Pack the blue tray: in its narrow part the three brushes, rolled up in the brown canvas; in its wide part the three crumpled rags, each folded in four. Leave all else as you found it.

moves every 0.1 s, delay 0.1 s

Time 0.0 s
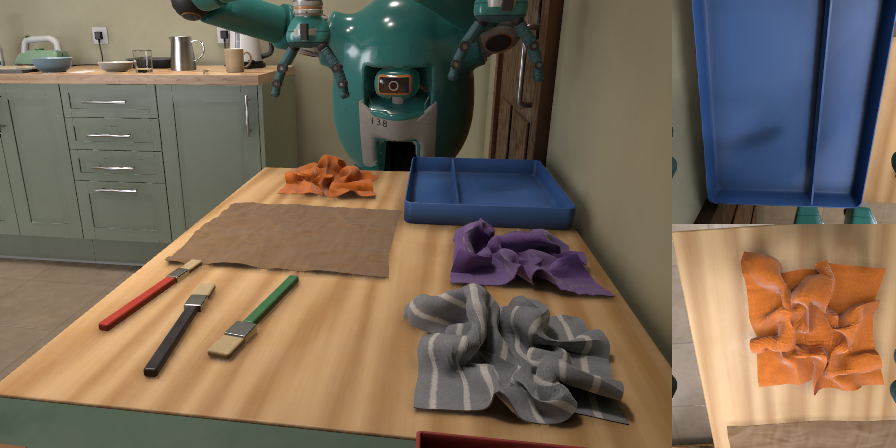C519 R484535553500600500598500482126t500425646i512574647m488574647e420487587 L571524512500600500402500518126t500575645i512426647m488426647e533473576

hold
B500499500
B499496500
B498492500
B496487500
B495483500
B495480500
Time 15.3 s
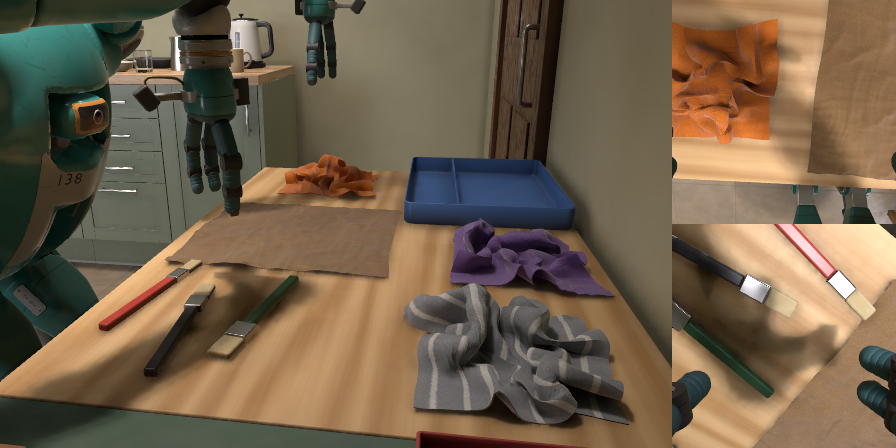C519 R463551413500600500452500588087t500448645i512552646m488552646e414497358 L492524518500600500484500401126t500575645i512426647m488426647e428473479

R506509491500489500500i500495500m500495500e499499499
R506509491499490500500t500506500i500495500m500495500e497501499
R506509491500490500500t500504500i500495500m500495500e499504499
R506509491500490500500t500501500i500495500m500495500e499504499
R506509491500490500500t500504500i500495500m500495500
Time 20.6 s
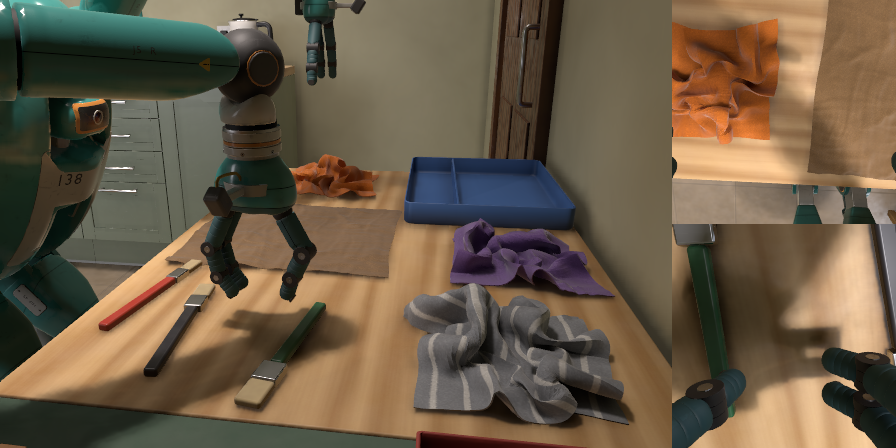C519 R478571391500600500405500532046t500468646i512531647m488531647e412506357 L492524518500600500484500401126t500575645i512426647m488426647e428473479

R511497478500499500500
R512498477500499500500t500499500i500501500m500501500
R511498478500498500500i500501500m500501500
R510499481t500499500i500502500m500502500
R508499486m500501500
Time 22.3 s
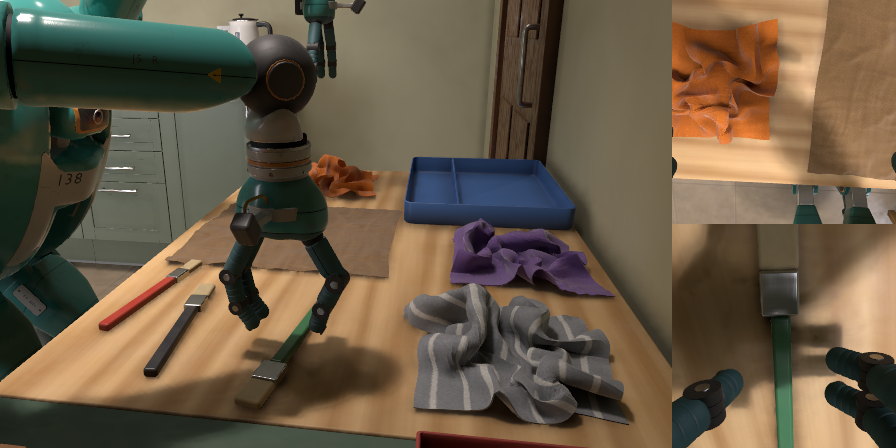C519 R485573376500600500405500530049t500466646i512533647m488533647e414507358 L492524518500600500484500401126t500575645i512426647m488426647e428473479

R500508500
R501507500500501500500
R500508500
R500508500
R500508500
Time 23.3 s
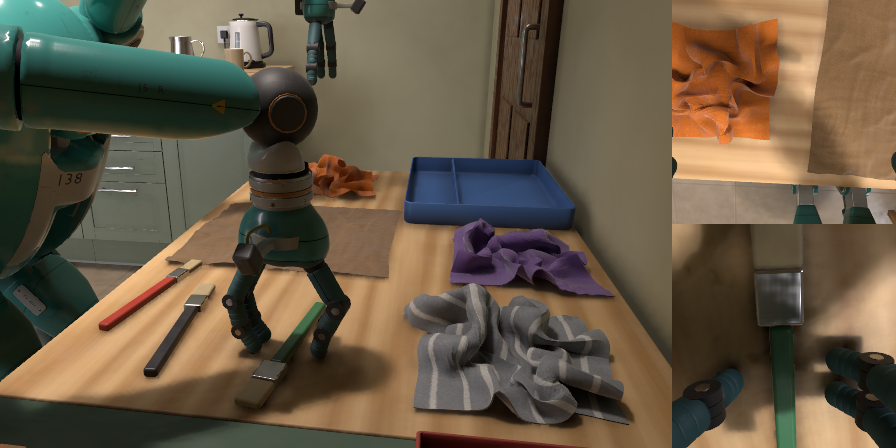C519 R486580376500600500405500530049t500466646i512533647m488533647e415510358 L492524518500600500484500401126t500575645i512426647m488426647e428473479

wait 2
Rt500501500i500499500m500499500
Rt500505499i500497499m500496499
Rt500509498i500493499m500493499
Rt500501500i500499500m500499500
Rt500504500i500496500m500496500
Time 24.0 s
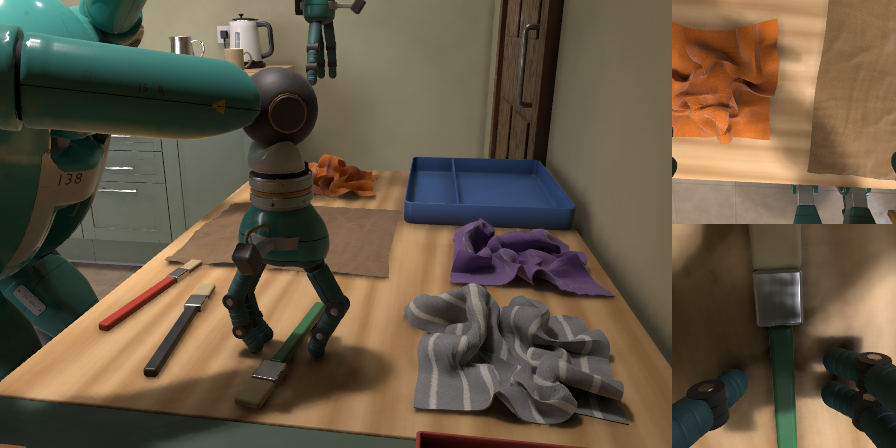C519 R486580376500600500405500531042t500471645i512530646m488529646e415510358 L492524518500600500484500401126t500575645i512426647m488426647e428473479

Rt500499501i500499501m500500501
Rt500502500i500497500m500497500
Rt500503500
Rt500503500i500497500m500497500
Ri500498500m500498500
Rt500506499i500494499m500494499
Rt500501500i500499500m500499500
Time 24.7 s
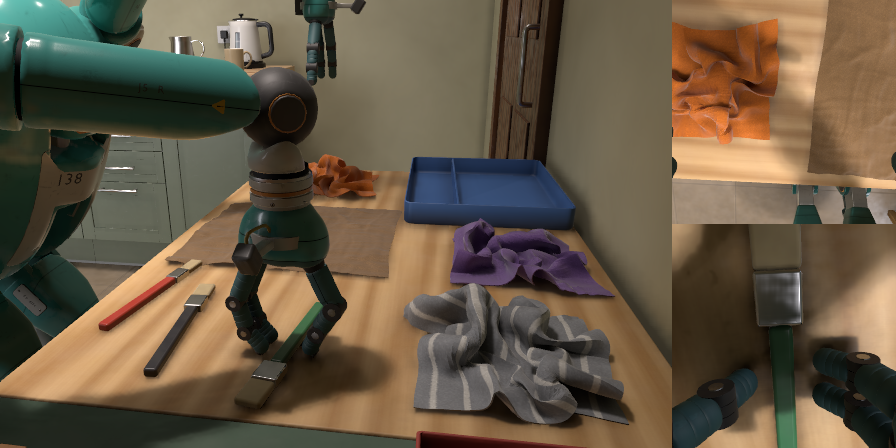C519 R486580376500600500405500531032t500476645i512525646m488525647e415510358 L492524518500600500484500401126t500575645i512426647m488426647e428473479

Rt500505499i500496499m500496499
Rt500499500i500500501m500500501
Rt500504499i500497499m500497499
Rt500499501i500498501m500499501
Rt500502500i500498500m500498500
Rt500501501i500498501m500498501
Rt500502500i500498500m500498500
Rt500507498i500494498m500494498
Rt500501499i500498499m500498499
Rt500504499i500496499m500496499
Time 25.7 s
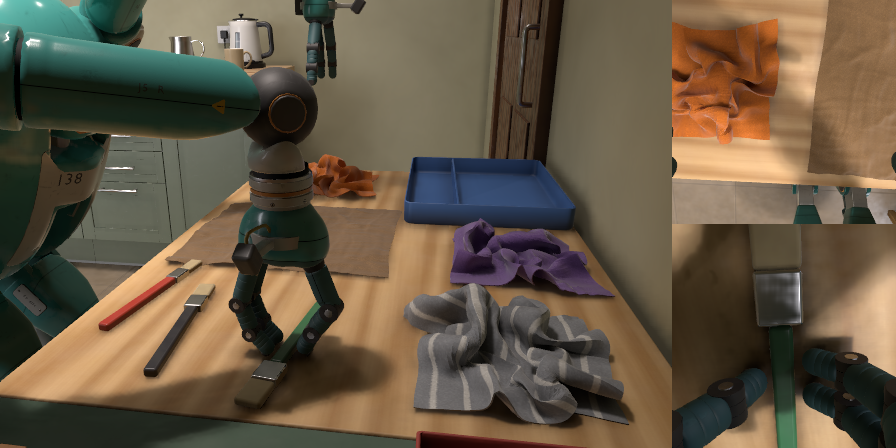C519 R486580376500600500405500531018t500482645i512518646m488518646e415510358 L492524518500600500484500401126t500575645i512426647m488426647e428473479

Rt500498501i500501501m500501501
Rt500504500i500498500m500497500
Rt500499502i500500501m500500501
Rt500502500i500498500m500498500
Rt500507497i500493498m500494498
Rt500512495i500490497m500490497
Rm500491497
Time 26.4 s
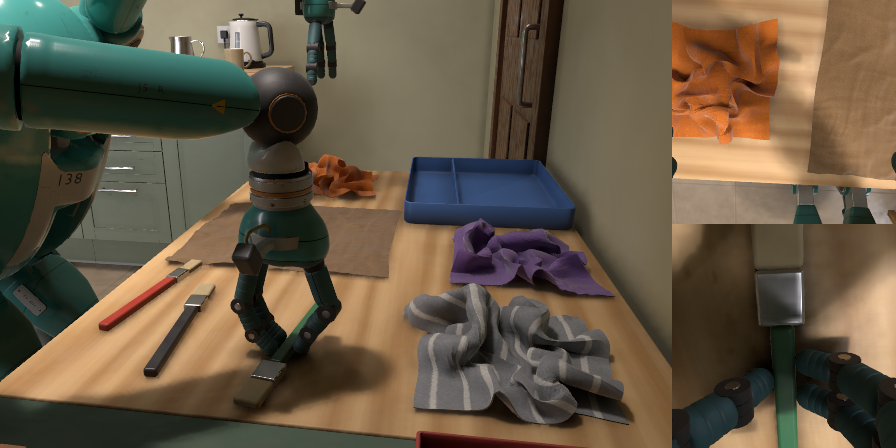C519 R486580376500600500405500531011t500486644i512514646m488514646e415510358 L492524518500600500484500401126t500575645i512426647m488426647e428473479

hold
hold
Ri500492497
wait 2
R500495500
R500490500
R500487501
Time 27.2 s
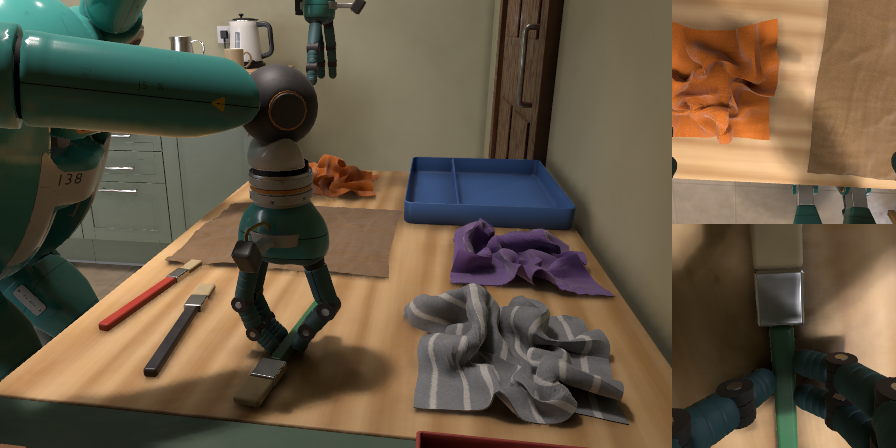C519 R486578376500600500405500531009t500487644i512513646m488513646e415509358 L492524518500600500484500401126t500575645i512426647m488426647e428473479

R500488502
R500489502
R500490501
R500491501
R500492502
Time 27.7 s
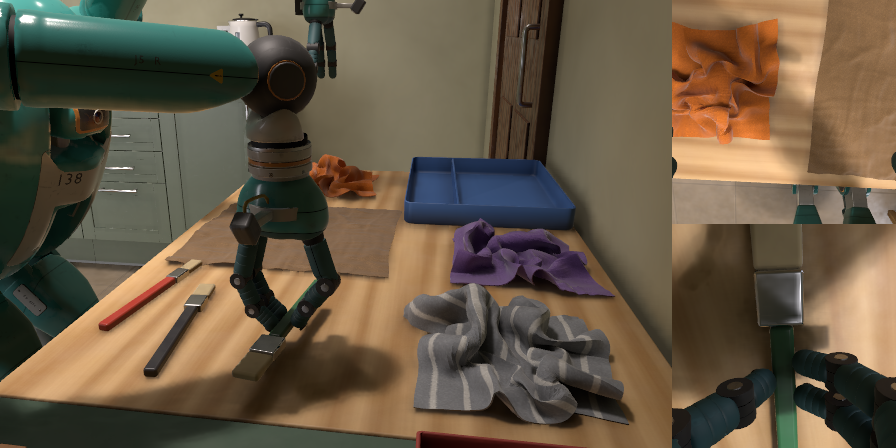C519 R486572377500600500405500531009t500487644i512513646m488513646e414507358 L492524518500600500484500401126t500575645i512426647m488426647e428473479

R499494506
R498494510
R498495516
R497495522
R496495528
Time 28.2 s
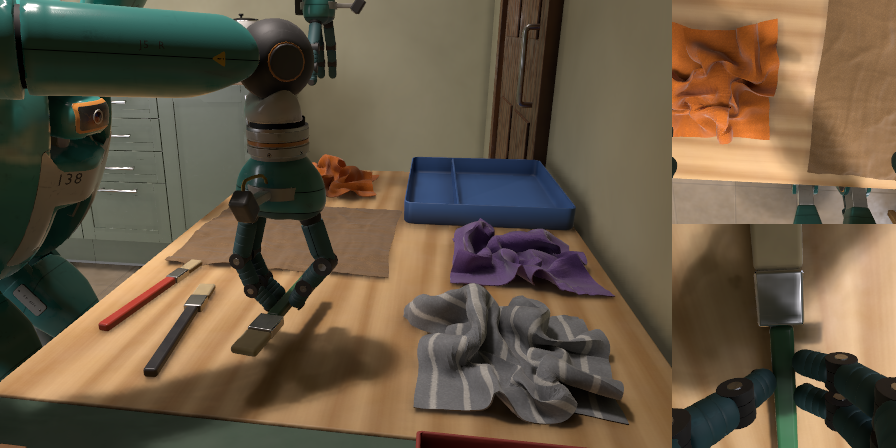C519 R485569382500600500405500531009t500487644i512513646m488513646e415506358 L492524518500600500484500401126t500575645i512426647m488426647e428473479

R495495532
R494496536e507497505
R494497538e510497507
R494497540
R493497541
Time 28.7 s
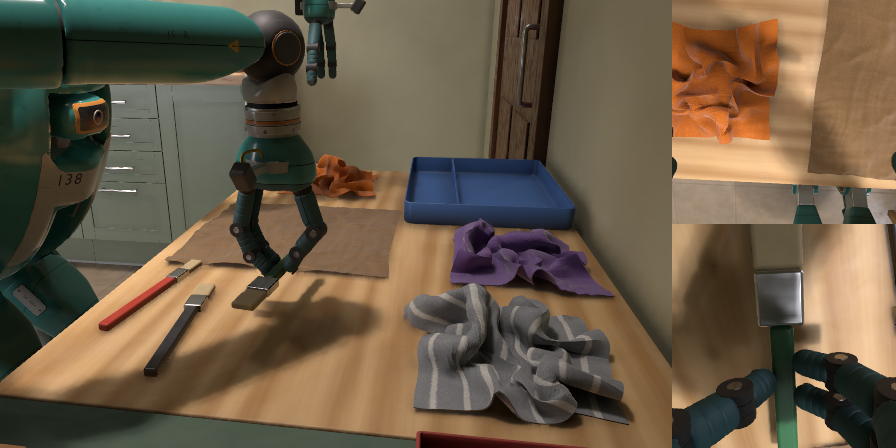C519 R482567400500600500405500531009t500487644i512513646m488513646e419505361 L492524518500600500484500401126t500575645i512426647m488426647e429473479

R493497540
R493498539
R494498537
R494499535
R494500533e514500514
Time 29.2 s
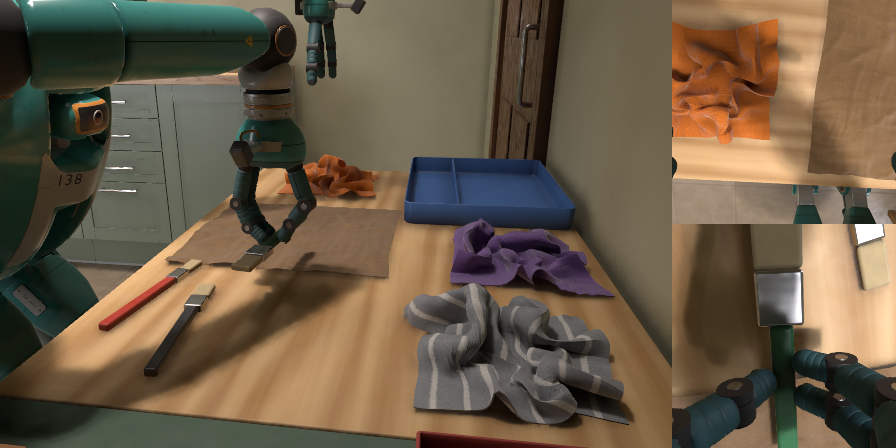C519 R479566421500600500405500531009t500487644i512513646m488513646e427506367 L492524518500600500484500401126t500575645i512426647m488426647e428473479

R495501531500499500500e514499515
R495501530
R495503530501498500500
R495503529
R495503529500498500500
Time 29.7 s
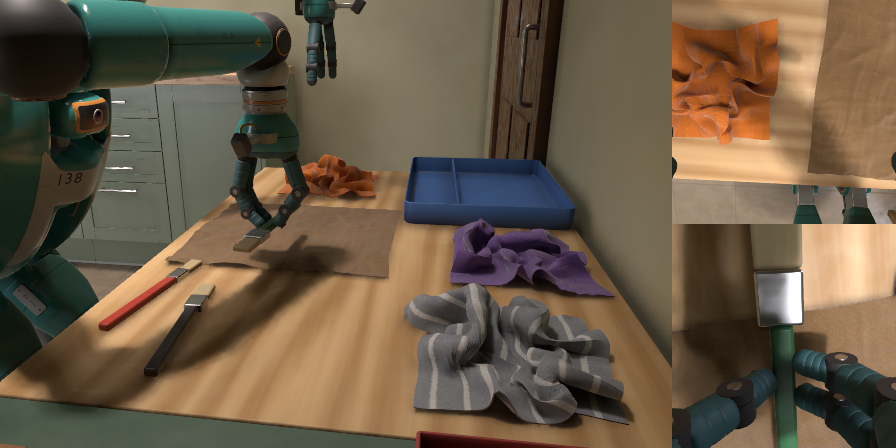C519 R476567438500600500404500529009t500487644i512513646m488513646e434507375 L492524518500600500484500401126t500575645i512426647m488426647e429472479

R494504529500497500500
R494505529500497500500
R494506529500497500500
R495506529500497500500
R495507528500497500500
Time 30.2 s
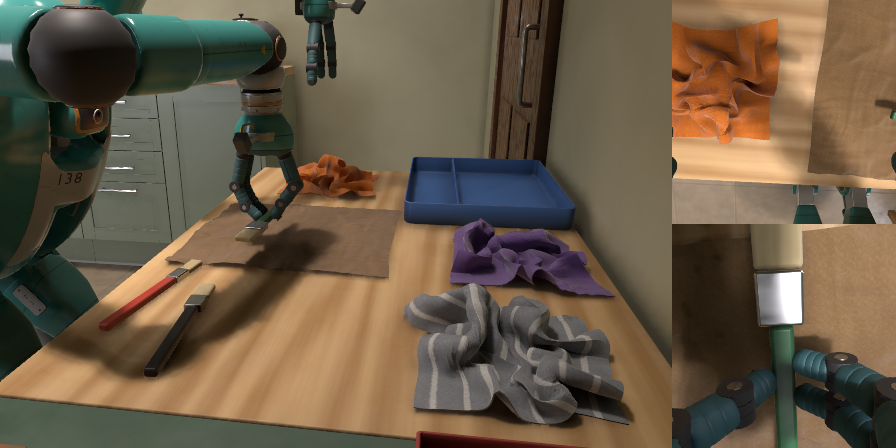C519 R473569454500600500403500525009t500487644i512513646m488513646e441510385 L492524518500600500484500401126t500575645i512426647m488426647e428472479

R495507528500496500500e511502522
R495507528500496500500
R495507526501496500500
R496505517
hold
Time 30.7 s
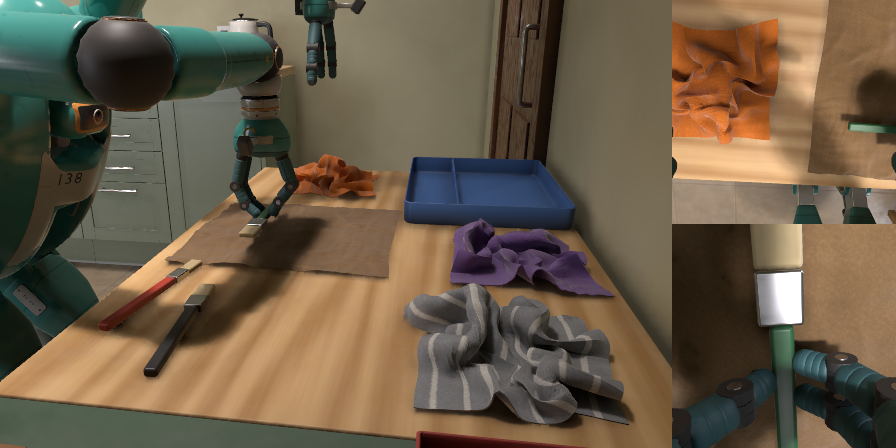C519 R470573468500600500402500518009t500487644i512513646m488513646e446513397 L492524518500600500484500401126t500575645i512426647m488426647e428472479

hold
hold
R500505500
R500509500
R500510499
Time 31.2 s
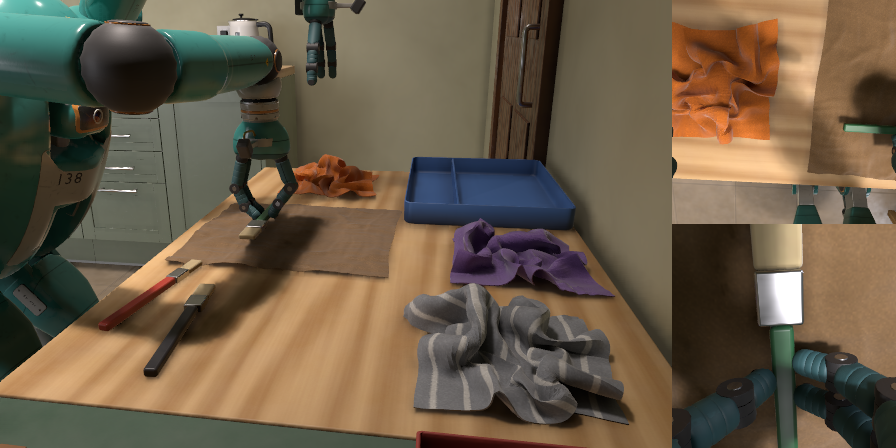C519 R470575468500600501402500518009t500487644i512513646m488513646e447513398 L492524518500600500484500401126t500575645i512426647m488426647e428472479

R500508499
R500506500499500500500
R500505500
R500504500
hold
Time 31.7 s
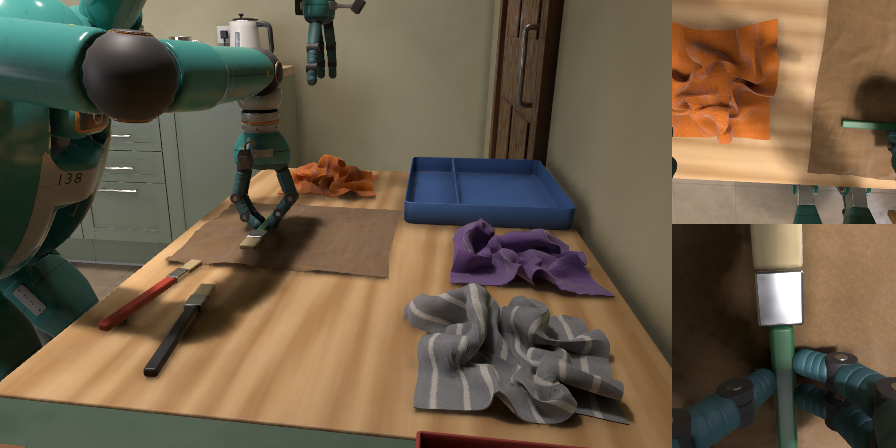C519 R470578468500600500402500518009t500487644i512513646m488513646e447516398 L492524518500600500484500401126t500575645i512426647m488426647e428472479

hold
R500500500
hold
Rt500509497i500491497m500491497
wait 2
Rt500508497i500494498m500494498
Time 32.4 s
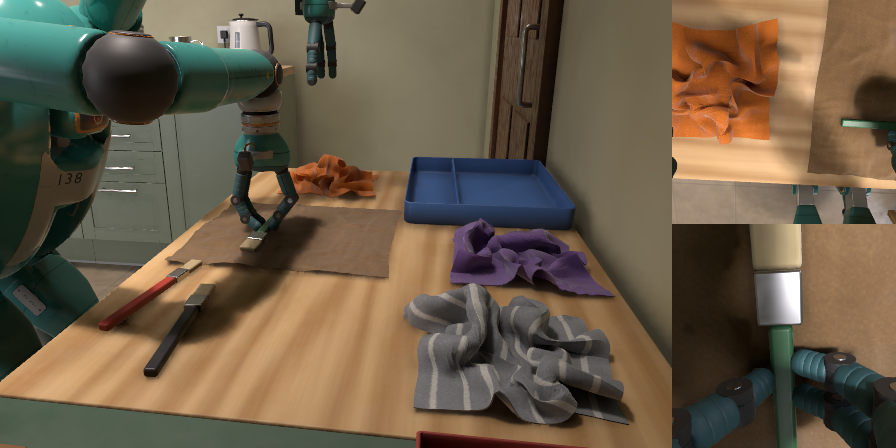C519 R470579468500600500402500518009t500486645i512512646m488512646e447516398 L492524518500600500484500401126t500575645i512426647m488426647e428472479

Rt500503499i500498500m500499500
Rt500500499i500501500m500501500
Rt500498500i500503500m500503500
Rt500497500m500503500
hold
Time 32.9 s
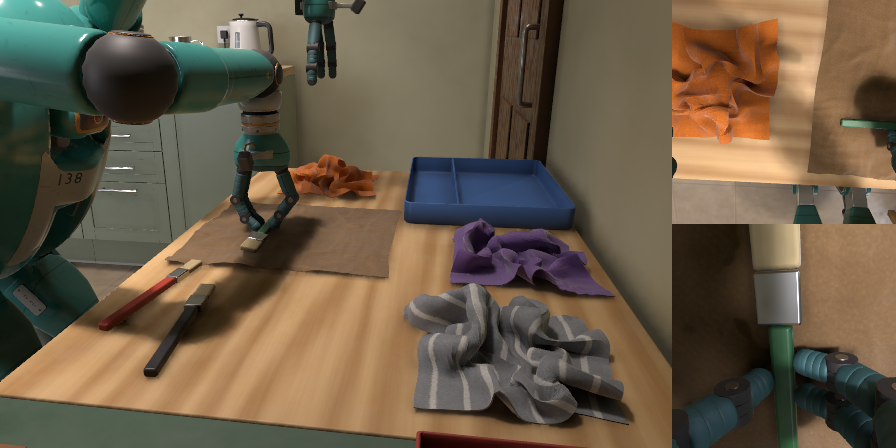C519 R470579468500600500402500518012t500484645i512514646m488514646e447516398 L492524518500600500484500401126t500575645i512426647m488426647e428472479

Rt500498500i500502500m500502500
Ri500502500m500502500
Rt500496500i500505500m500504500
hold
hold
hold
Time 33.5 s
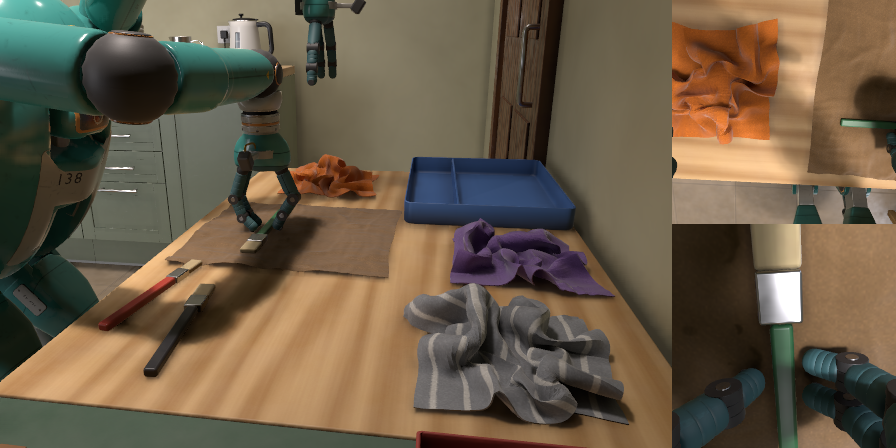C519 R470579468500600500402500518023t500479645i512520646m488519646e447516398 L492524518500600500484500401126t500575645i512426647m488426647e428472479

Rt500497501i500503501m500503501
hold
Rt500496500i500504500m500505500
Rt500497500i500503500
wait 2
Rt500497500i500503500m500503500
R500498500
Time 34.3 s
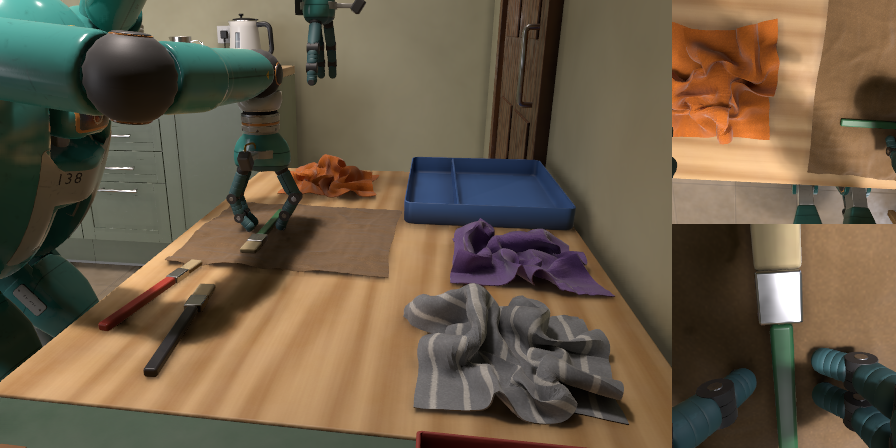C519 R470579468500600500402500518033t500474646i512524647m488525646e447516398 L492524518500600500484500401126t500575645i512426647m488426647e428472479

R500494499t500496500i500504500m500504500
R500489498
R500486498t500496500i500504500m500504500
R499483498
R500482497
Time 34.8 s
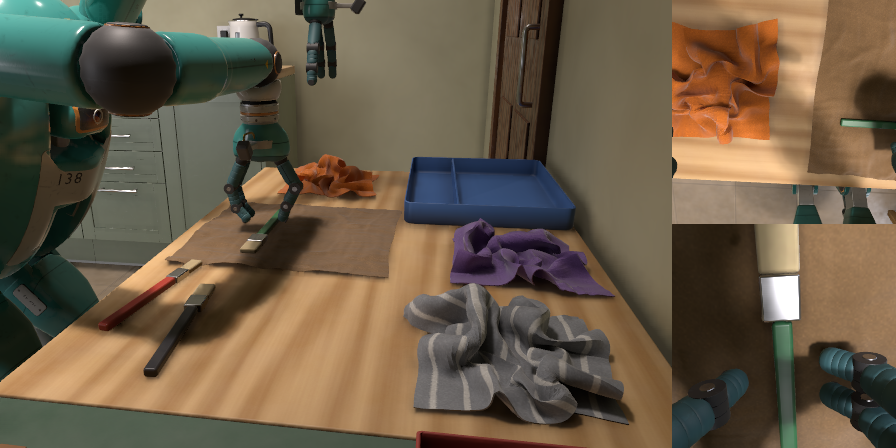C519 R470574467500600500402500518044t500469646i512530647m488530646e447514398 L492524518500600500484500401126t500575645i512426647m488426647e428472479

R500488498
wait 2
R500500500
R500499498
R498497487
R495496475i500501500
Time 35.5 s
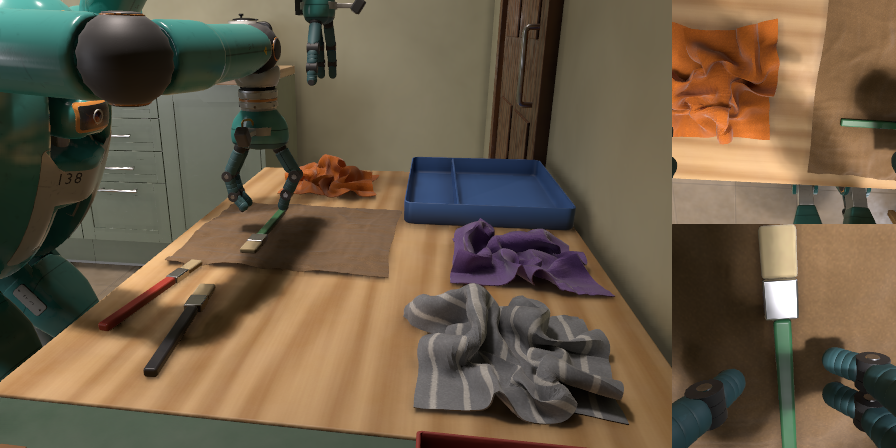C519 R470570467500600500402500518046t500468646i512531647m488531646e446511397 L492524518500600500484500401126t500575645i512426647m488426647e428472479

R494496468
R494496467t500499500m500501500e485493472
R495496468
R495496469i500501500
R494497469
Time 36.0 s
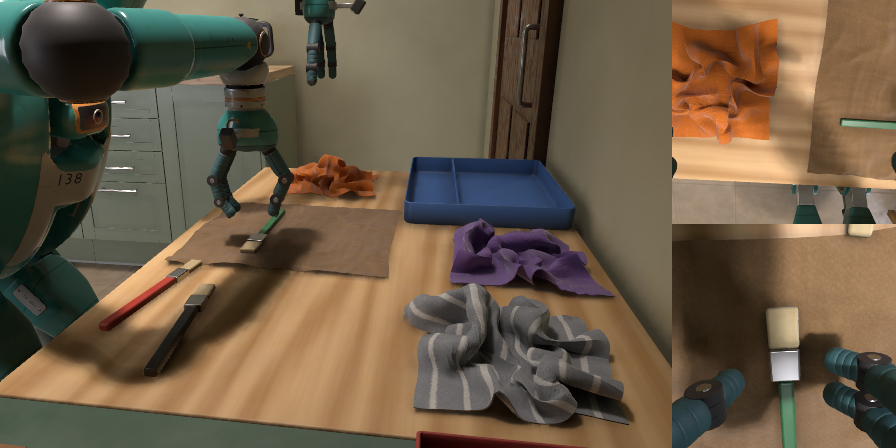C519 R467567451500600500402500518047t500467646i512532647m488532646e439509383 L492524518500600500484500401126t500575645i512426647m488426647e429473479

R494498469t500499500m500501500
R495498470
R495498470i500501500
R494499470
R494500470
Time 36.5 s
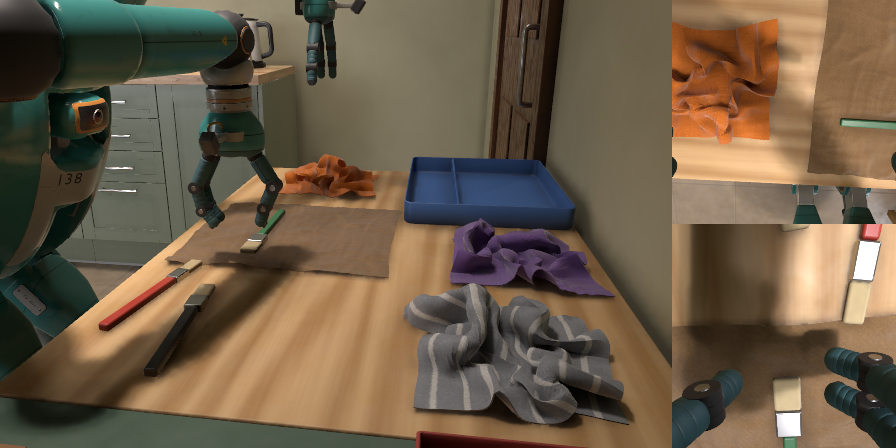C519 R464566435500600500402500518049t500466646i512532647m488532646e429507370 L492524518500600500484500401126t500575645i512426647m488426647e429472479

R495501471
R495501471e478492483
R495501471500499500500
R495501471500498500500
R494503471500498500500
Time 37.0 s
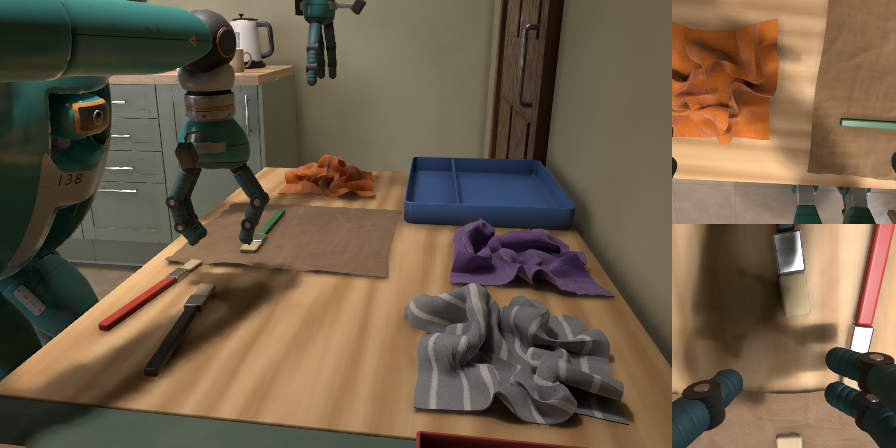C519 R461566419500600500402500517049t500466646i512533647m488532646e417504360 L492524518500600500484500401126t500575645i512426647m488426647e429473479

R494503472500498500500
R494504472500497500500
R495504472500497500500
R495505472500497500500
R495506473500496500500
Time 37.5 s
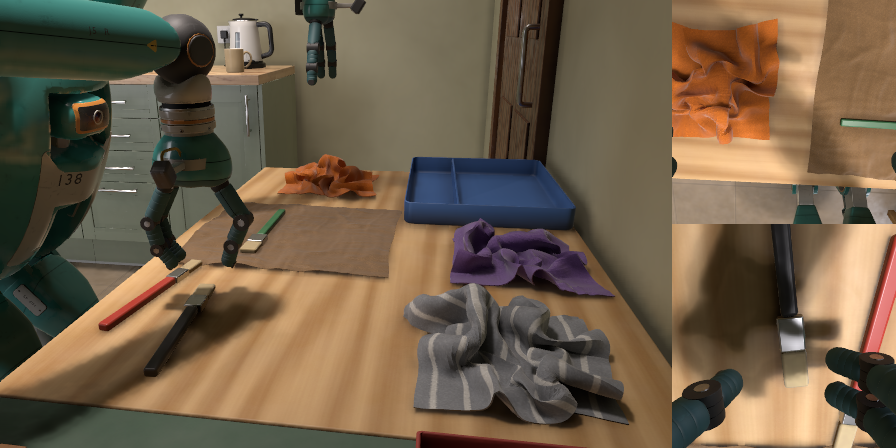C519 R458568404500600500401500513049t500466646i512533647m488532646e404501353 L492524518500600500484500401126t500575645i512426647m488426647e429473479

R494507473499496500500
R494506475499497500500
R497504484500498500500
hold
R500500500
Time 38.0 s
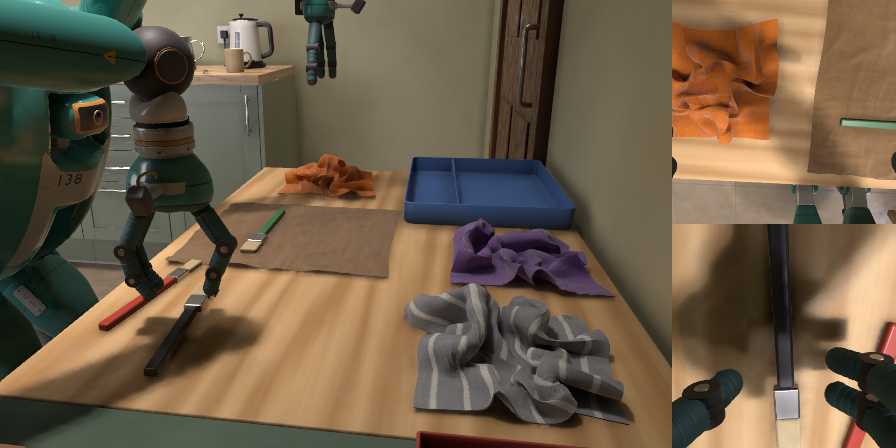C519 R455571391500600500400500507049t500466646i512533647m488532646e395499350 L492524518500600500484500401126t500575645i512426647m488426647e429473479

hold
hold
hold
R500505500
R500510500i500499500
R500512500
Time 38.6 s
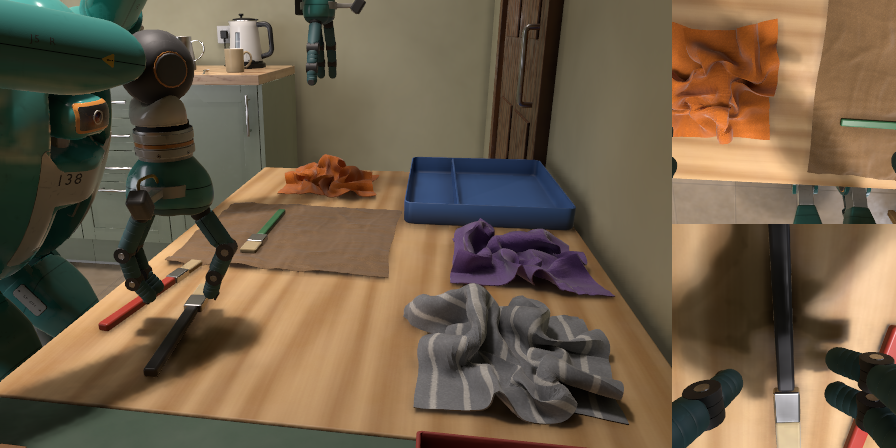C519 R455572391500600500400500506049t500466646i512533647m488532646e395499349 L492524518500600500484500401126t500575645i512426647m488426647e428473479

R500511500500501500500t500501500m500499500
R500510500
R500509500
R500508499i500499500
R500507499t500501500
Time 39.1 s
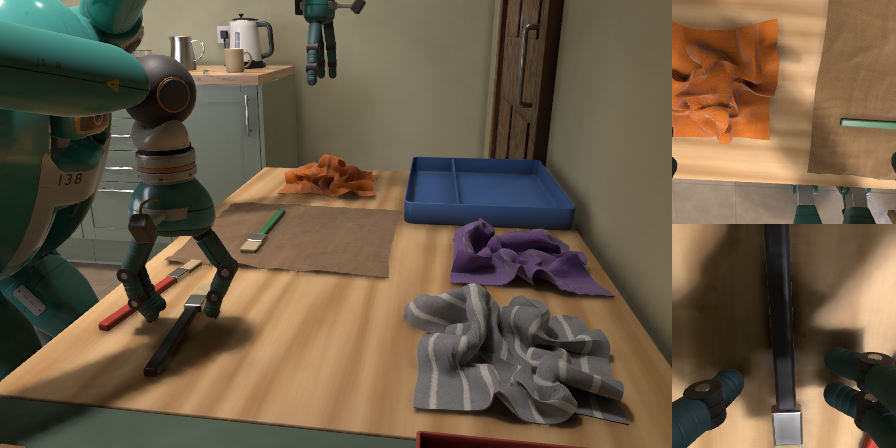C519 R455578391500600500400500507048t500467646i512532647m488532646e396502349 L492524518500600500484500401126t500575645i512426647m488426647e428473479

R500505500m500499500e501499500
Re502498501
hold
hold
Rt500503500i500497500m500497500
Rt500504499
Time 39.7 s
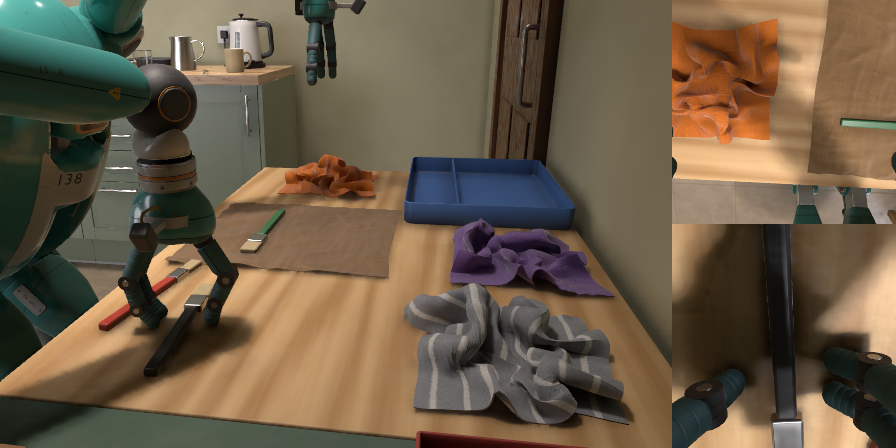C519 R455579391500600500400500507046t500468646i512531647m488531646e396502350 L492524518500600500484500401126t500575645i512426647m488426647e429473479

R500501500t500502500m500498500
Rt500505499i500496499m500497499
Rt500500501i500499500m500499500
Rt500502500i500498500m500498500
Rt500503500i500498500m500498500
Ri500497500m500498500
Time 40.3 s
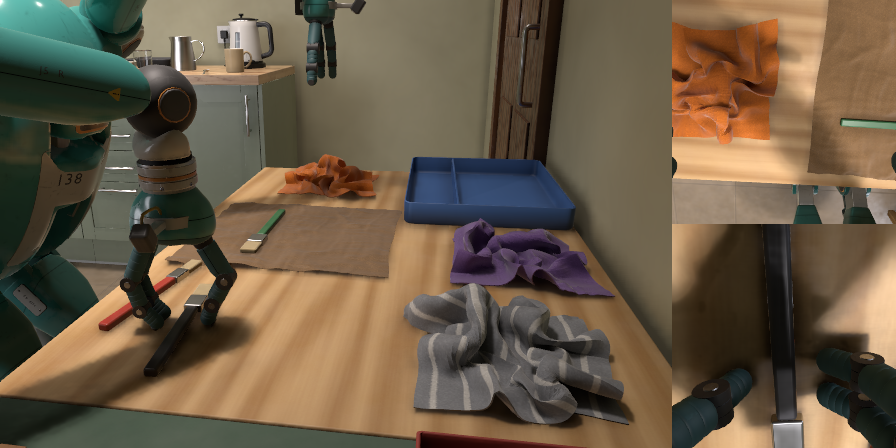C519 R455580391500600500400500507038t500472645i512527646m488527646e396502350 L492524518500600500484500401126t500575645i512426647m488426647e428473479

Ri500498500
Rt500507498i500495499m500495499
Rt500501500i500499500m500500501
Rt500504499i500496499m500497499
Rt500500501i500498500m500498500
Rt500501500i500499500m500498500
Rt500506498i500496499m500495499
Rt500500501i500501500m500501500
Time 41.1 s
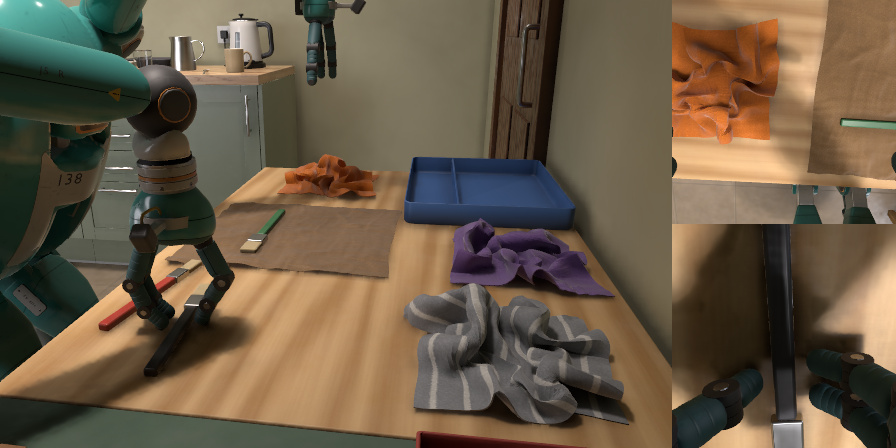C519 R455580391500600500400500507026t500479645i512522646m488522646e396502350 L492524518500600500484500401126t500575645i512426647m488426647e428473479

Rt500504500i500497500m500497500
Rt500499501i500499501m500499501
Rt500501500i500500501m500500501
Rt500505498i500496499m500496499
Rt500501500i500499500m500499500
Rt500504499i500496499m500496499
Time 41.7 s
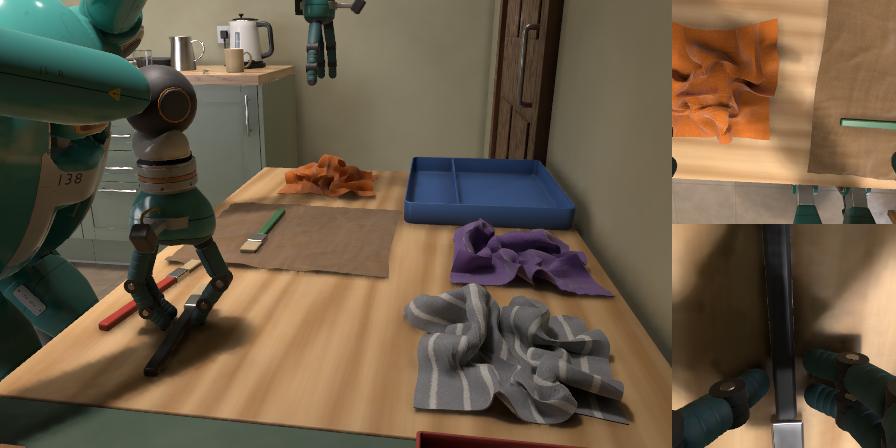C519 R455580391500600500400500507017t500484644i512518646m488519646e396502350 L492524518500600500484500401126t500575645i512426647m488426647e428473479

Rt500497502i500501501m500501501
Rt500502500i500498500m500498500
Rt500499501i500499501m500498501
Rt500502499i500498499m500498499
Rt500507497i500494498m500494498
Rt500501500i500499500m500499500
Rt500503500i500497500m500497500
Rt500507497i500494498m500493498
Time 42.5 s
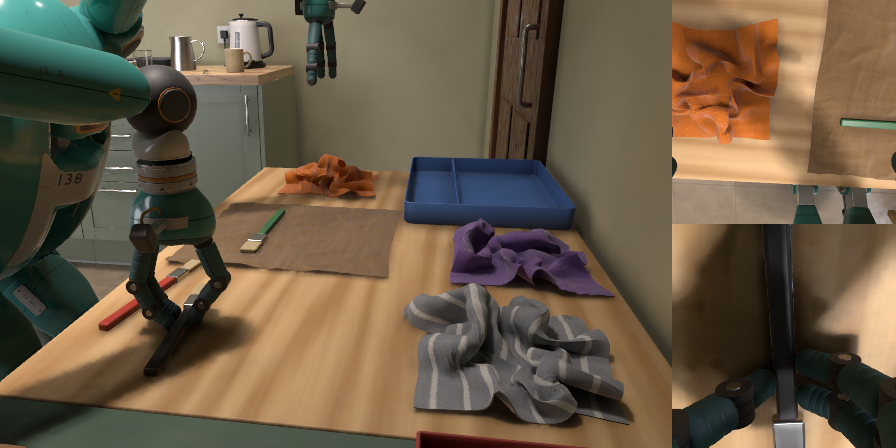C519 R455580391500600500400500507011t500486644i512515646m488515646e396502350 L492524518500600500484500401126t500575645i512426647m488426647e428473479

Rt500510496i500492497m500492497
Rt500510496i500491497m500491497
hold
hold
hold
hold
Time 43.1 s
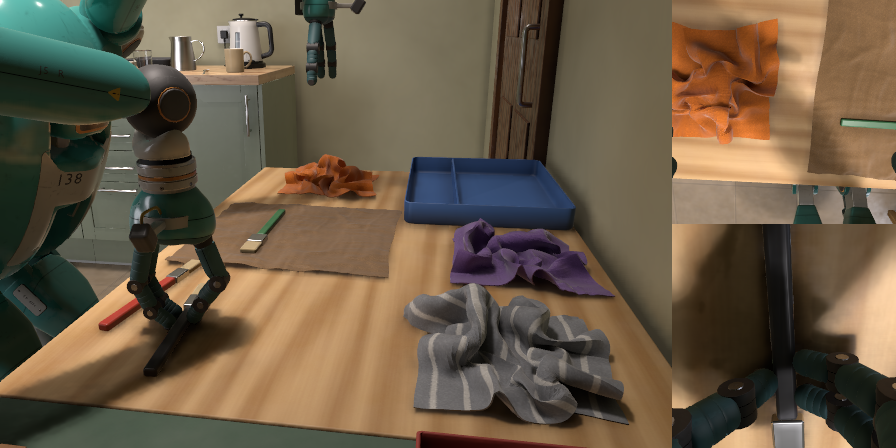C519 R455580391500600500400500507009t500487644i512513646m488513646e396502350 L492524518500600500484500401126t500575645i512426647m488426647e428473479

hold
R500495500
R500490500
R499488501
R500488501t500507498
R501488502
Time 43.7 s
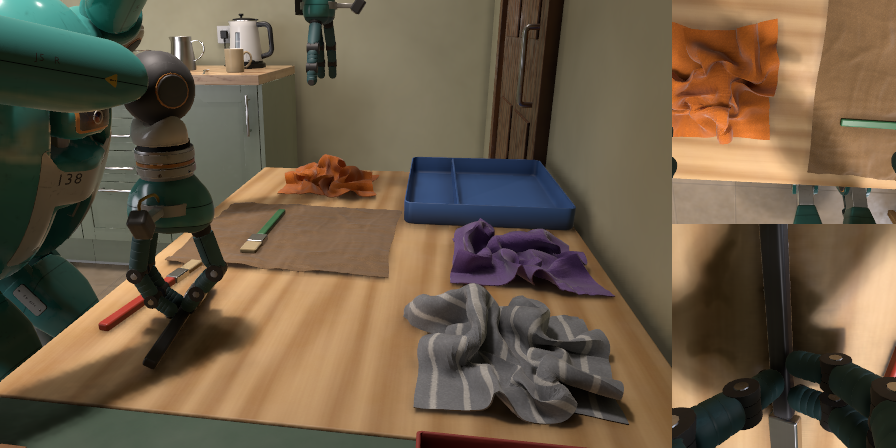C519 R455576391500600500400500507001t500491643i512509644m488509644e396501350 L492524518500600500484500401126t500575645i512426647m488426647e429473479

R500490502t500508497i500495499m500495499
R500492502
R500493503t500508496i500494498m500494498
R501494506t500509496
R501495510i500494498m500494498
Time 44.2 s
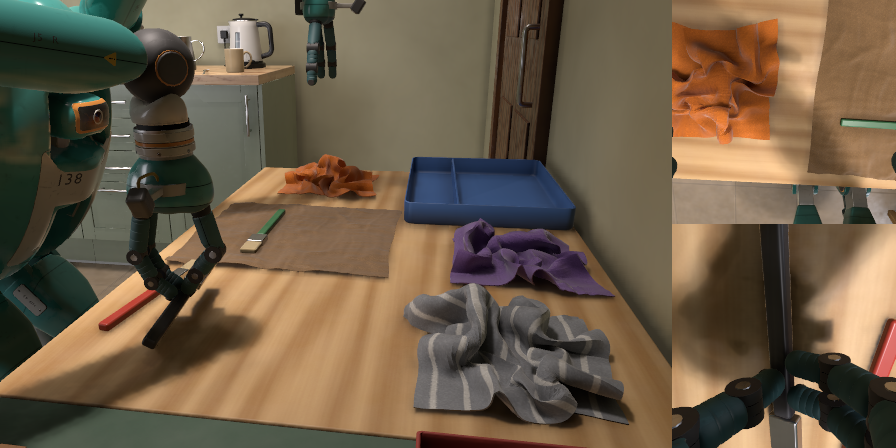C519 R455571392500600500400500507000t500492644i512509645m488509645e396499350 L492524518500600500484500401126t500575645i512426647m488426647e428473479

R502495516
R503496522
R504496528
R504496532
R504497535e527506512
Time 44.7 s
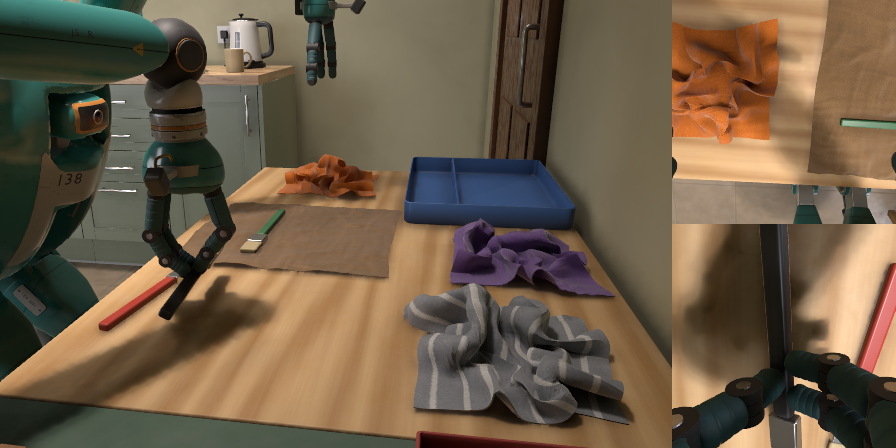C519 R456569403500600500400500507000t500492644i512509645m488509645e402501352 L492524518500600500484500401126t500575645i512426647m488426647e428473479

R505497537e529503515
R504497538e530506517
R505497538e530508519
R504501536e529508520
R505498534
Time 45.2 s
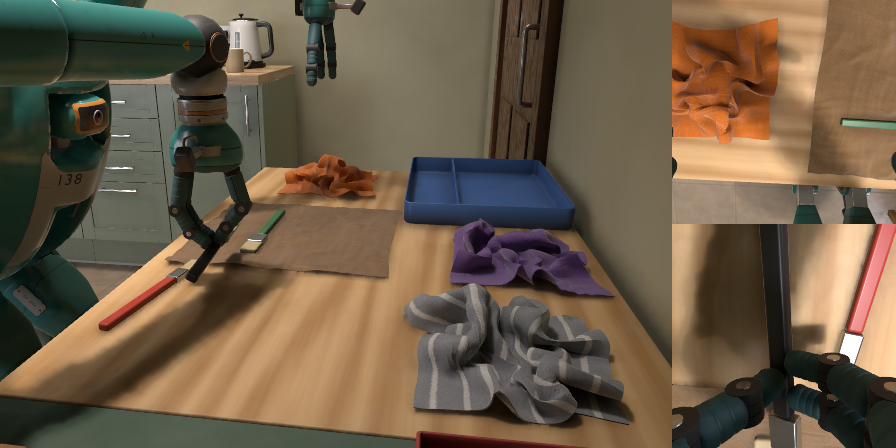C519 R459567423500600500400500507000t500492644i512509645m488509645e417505360 L492524518499600500484500401126t500575645i512426647m488426647e429473479

R504500532
R503501531
R503502530500501500500
R504502530500502500500
R504502530501502500500
